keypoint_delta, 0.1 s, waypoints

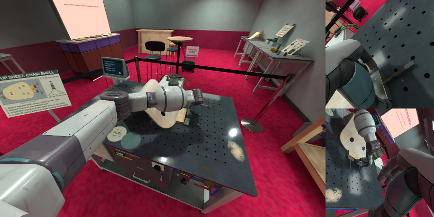R 519 271 169, 12 87 49, -68 -28 68, 64, tips 22 16 153, 30 100 154, 6 100 155. L 222 593 655, -16 99 5, -33 0 -94, 46, tips 21 -13 153, 22 -103 155, 9 -56 79. Base. Head 14 40. Camera 1495, 0 65 76, 100 0 0

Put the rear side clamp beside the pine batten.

R500500500503501497497499503t500500500i500500500m500501500 L500503500506500515495500485t501473497i503525497m500501500 B500500500
